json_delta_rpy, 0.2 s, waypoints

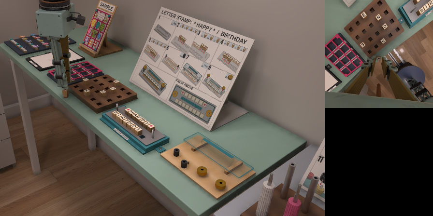R 731 74 74, 0 0 -100, -73 -69 0, 24. Camera 269 -940 615, 57 64 -52, 76 -65 4

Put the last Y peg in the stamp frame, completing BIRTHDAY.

{"arm": {"position": {"x": 0.0, "y": -0.7, "z": 0.4}, "rotation": {"roll": 0.2, "pitch": -0.1, "yaw": -0.1}}}
